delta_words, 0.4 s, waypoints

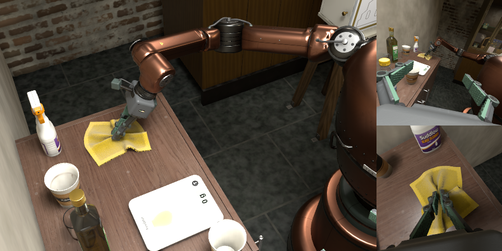R -233 1055 904, -52 85 -11, -20 0 98, 8. L 305 824 438, -59 14 80, 81 1 59, 138. Camera 1886, -1 75 66, 100 1 0

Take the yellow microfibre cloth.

R right 14 up 92 near 26 ccw 6 close 4 L right 0
